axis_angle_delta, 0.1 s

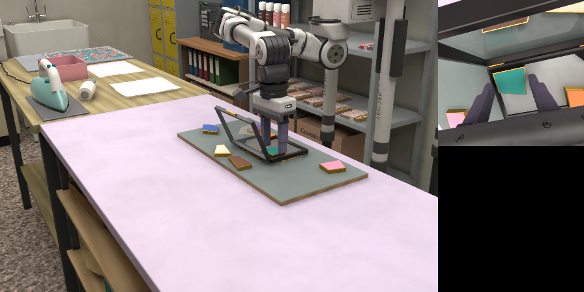R 634 382 45, -1 4 -100, 14 -99 -4, 54. Camera 1140 1324 468, -33 -87 -37, -93 37 -3

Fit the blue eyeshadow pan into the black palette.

position: 0.2 -2.5 1.6; rotation: -0.01 0.00 1.00 3.3; gripper: 6.6
